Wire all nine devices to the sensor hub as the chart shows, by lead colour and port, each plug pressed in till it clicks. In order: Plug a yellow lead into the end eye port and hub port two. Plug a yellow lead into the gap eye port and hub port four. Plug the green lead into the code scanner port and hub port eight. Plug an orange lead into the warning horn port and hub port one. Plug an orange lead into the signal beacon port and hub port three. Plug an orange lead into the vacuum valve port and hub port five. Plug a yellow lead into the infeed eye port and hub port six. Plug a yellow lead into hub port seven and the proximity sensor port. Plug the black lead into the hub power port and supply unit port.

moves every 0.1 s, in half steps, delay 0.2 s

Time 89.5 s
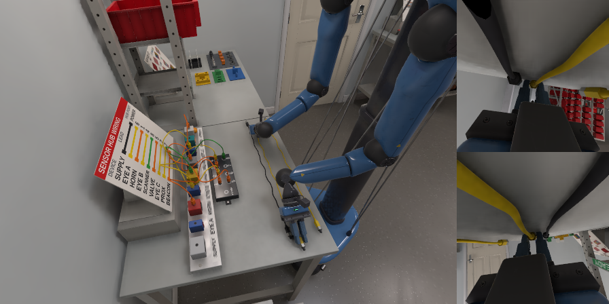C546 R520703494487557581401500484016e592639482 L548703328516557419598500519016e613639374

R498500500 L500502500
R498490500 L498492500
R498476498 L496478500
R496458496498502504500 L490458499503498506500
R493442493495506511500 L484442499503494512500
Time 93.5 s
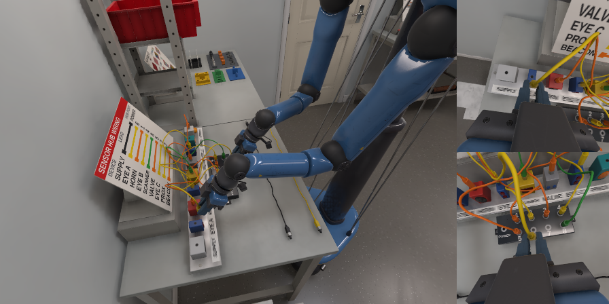C546 R489679409443582491484499599016e579638470 L461670344444582490484501599016e572632367

R490536501 L492532499
R480518498 L480518498
R472506497 L471506495
R472500497 L473500494502500500500
R478498498 L480498496
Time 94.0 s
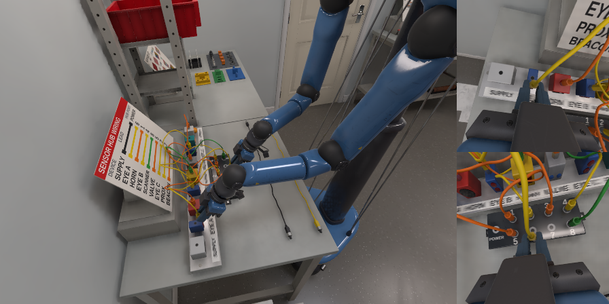C546 R486690409443582491484500599016e578638470 L458679343444582490484501599016e570631366

R490498499 L490498499
hold
hold
hold
R500500500
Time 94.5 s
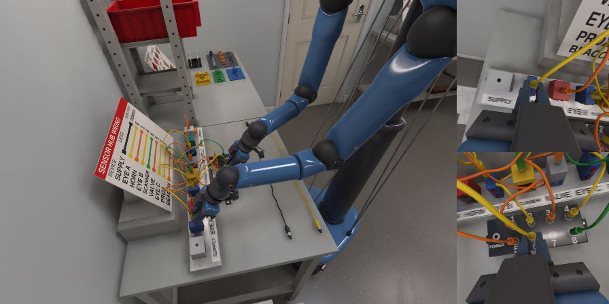C546 R482690408443582491484500599016e574637467 L454679343444582491484500599016e565629365

hold
hold
R502502500 L500502500
R504506500 L500504500
R504510500 L500506500500500502500
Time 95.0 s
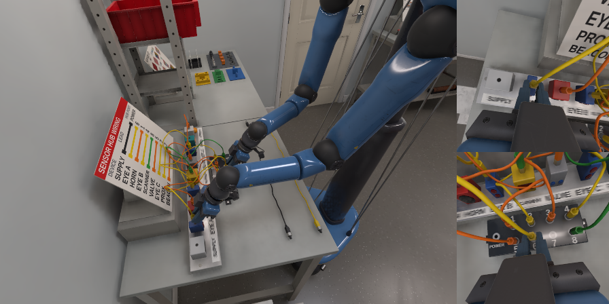C546 R482690408443582491484500599016e574637467 L454679343444582491484500599016e565629365

R502510500 L502508500
R500512500500500498500 L502512500
R500514500 L500516500
R502520502 L500518500
R500524500 L500522500
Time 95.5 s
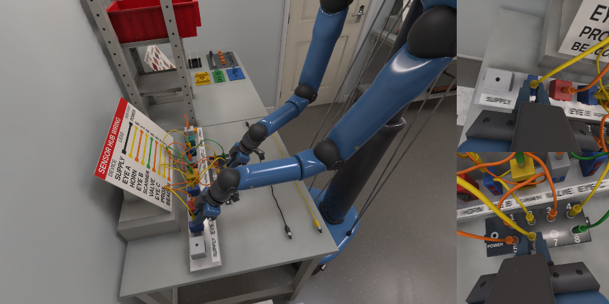C546 R483692408444582490484500599016e574637467 L454681343443582491484500599016e566629365

R500526500 L500526500500500498500
R500530500 L500530500
R500530500 L498530500
hold
R500516500 L500516500
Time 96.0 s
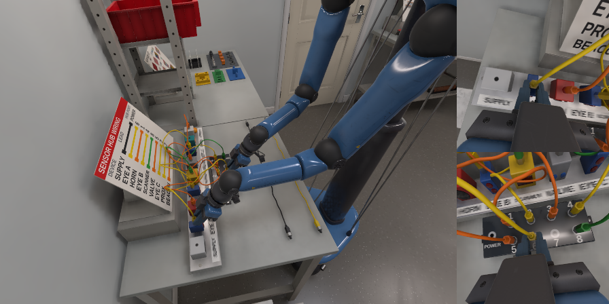C546 R483695408442581490484500599016e574637467 L454684343441580490483500599016e566629365

R500506500 L500506500
R500502502 L500500500
hold
hold
R502502500500500500512 L500500500500500500512
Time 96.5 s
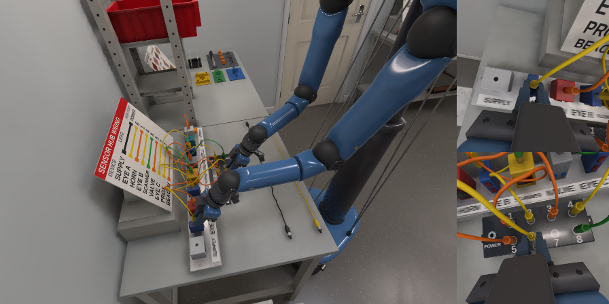C546 R483695408444582490484500599016e574637467 L454684343443582491484500599016e566629365

hold
hold
R500500500
hold
hold
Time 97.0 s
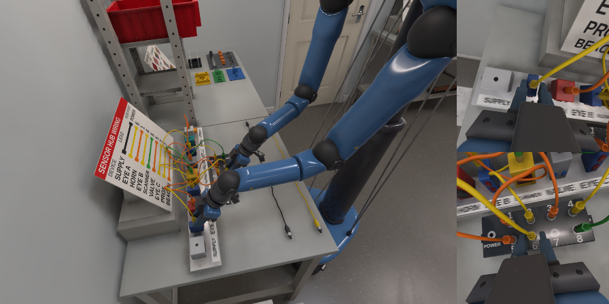C546 R483695408444582490484500599028e574637467 L454684343443582491484500599028e566629365

R502496500 L502498500
R504488502 L504488502
R506478501 L506476501
R510458501 L510460501
R514440503 L514446503498500500500
R516426503504498500500 L516436503496502498500
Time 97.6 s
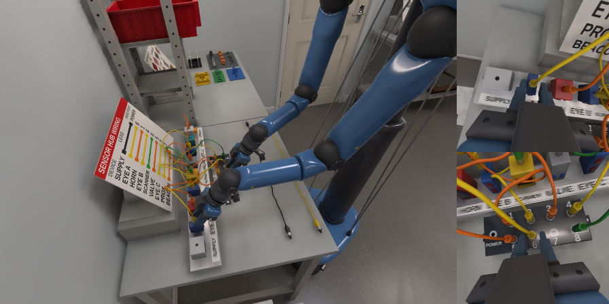C546 R483693408444582490484500599028e575637468 L455681343443582491484500599028e566629365

R516418505508494499500 L518432502494508497500
R515420507516486499500 L518442500486516495500
R515428513522480498500 L520454498477520492500
R516438523526480498500 L528462497473522490500
R521446534528480497500 L540466498471524489500
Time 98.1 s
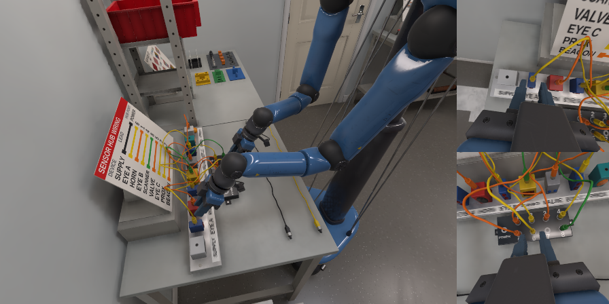C546 R488672409445583492478494597028e577637468 L460665343444582489490507599028e569631366

R528454548530480497500 L554474499471522489500
R536462561530480495500 L568478500473520488500
R543470574530482493500 L582484501473518486500
R548478586531482491500 L592488500472518484500
R549488594531484491500 L600494499472518482500
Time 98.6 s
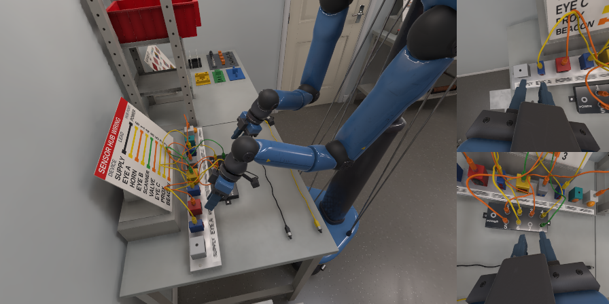C546 R494658420447585503459471586028e579638470 L472656343449583478513532594028e577634369

R551494598531486491500 L606500500472516480500
R551500600531486489500 L608504500474516480500
R553504602529486485500 L608506500474516478500
R553508600529486485500 L609510502474514476500
R553512598531486485500 L607514504476514476500
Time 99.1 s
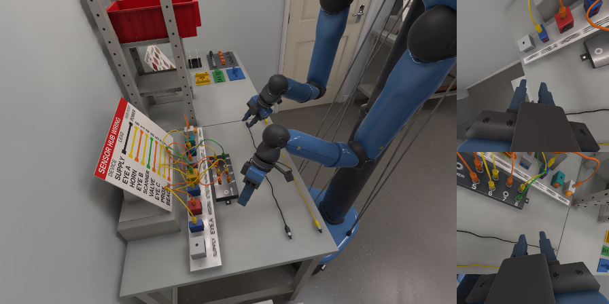C546 R508655445453586520443453568028e590639481 L500655343458584464535551579028e597639373

R551518594531488483500 L603518503476514476500
R548520588530488481500 L599520503476514474500
R548522584530488479500 L595524505477514472500
R545526578528488479500 L589526504479512472500
R541528573528486479500 L581530505479512472500
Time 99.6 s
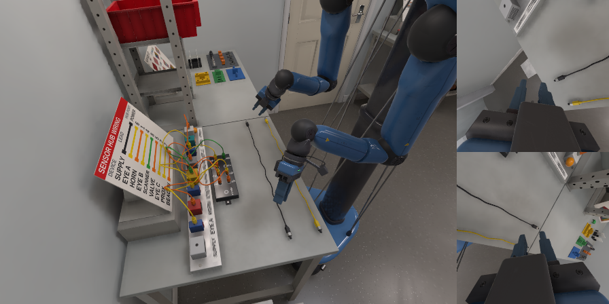C546 R522658472462585537428448545028e606637492 L529659344471581450557557559028e622638374

R536530567528486477500 L575532505479514472500
R534532561526488478500 L569532504481514472500
R531534555524488478500 L562534500483514471500
R527536552524486478500 L554536499483514469500
R522536546524486476500 L548538500483514469500
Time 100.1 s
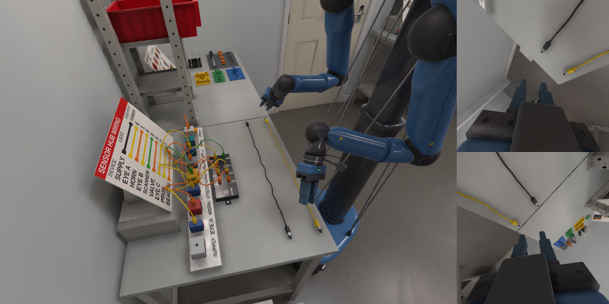C546 R533666491473579555413456522028e618633496 L552667346485576437578548539028e639633368

R518538541524486476500 L540540498483514469500
R513542535524486476500 L532544495485514469500
R511544529524486476500 L526544494485514471500
R506544526522486476500 L520546494487516471500
R504546520520486476500 L511546493487516471500
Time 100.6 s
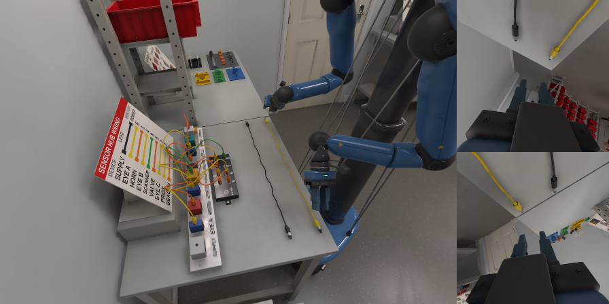C546 R539677504482570569403474501028e623631495 L564678345496568426594528521028e642631362

R501546514518486478500 L507546493488514473500
R499542508516488480500 L504542496490512477500
R501536506511492485500 L502536496494510482500
R500530504505496493500 L500530498
R500522502 L502524500500500498500
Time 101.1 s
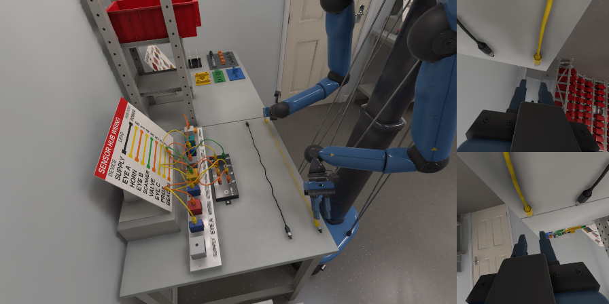C546 R540690509487559580401497486028e618633494 L568690343502558419600504505028e637633361

R502512500 L502512500
hold
hold
hold
R496512498500498500500 L496512500500498500500
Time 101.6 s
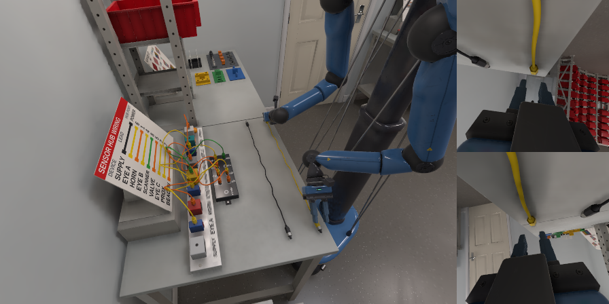C546 R540695509487557581401500484028e616634493 L568695343503557418600500503028e635634362

R492526499500496500500 L494524501500496500500
R494530499 L496528502
R498526500 L498526502
R500520500 L498520500
R500514500 L500514500
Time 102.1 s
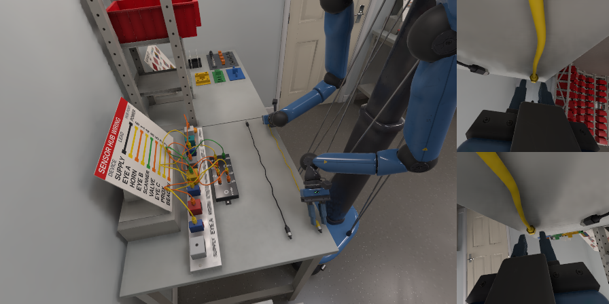C546 R539700509486557581402500482028e615635492 L567700343504557418600500505028e633635364

R500506500
L502502500
R500502500
R500502500498500500472 L502502500502500500472
hold
hold
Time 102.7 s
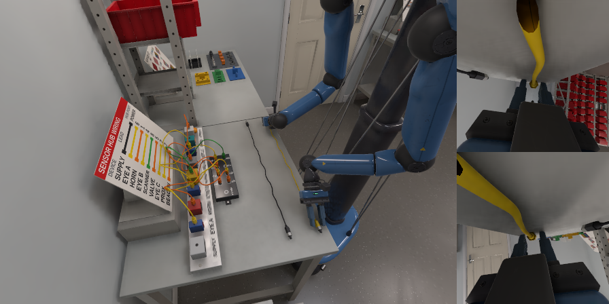C546 R539703509485557581402500482028e613635492 L567703343504557418600500505028e631635364

hold
hold
hold
R498500500
R498490500 L498492500
